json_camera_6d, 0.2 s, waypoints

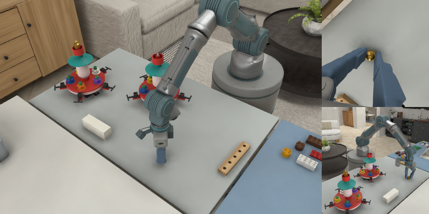R 1 176 1105, 3 75 66, -2 -66 75, 23. Base. Camera 1640, -3 -74 -67
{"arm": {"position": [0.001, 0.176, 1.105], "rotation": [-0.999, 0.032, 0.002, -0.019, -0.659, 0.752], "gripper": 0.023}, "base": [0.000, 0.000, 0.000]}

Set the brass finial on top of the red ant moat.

{"arm": {"position": [0.002, 0.178, 1.108], "rotation": [-0.999, 0.033, 0.004, -0.019, -0.662, 0.749], "gripper": 0.002}, "base": [0.000, 0.000, 0.000]}
